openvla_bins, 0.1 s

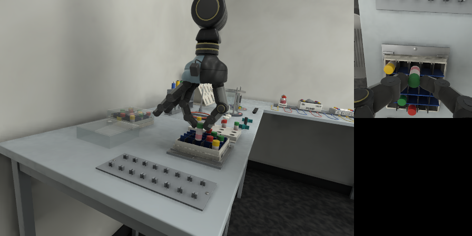R 68 10 544, -5 98 21, -90 -14 42, 15, tips 0 -19 176, 30 127 155, 0 20 176, -30 127 155. Camera 235, 9 -97 -23

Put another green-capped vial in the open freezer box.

128 131 129 128 128 127 0 128 128 128 128 128 128 128 128 128 128 128 128
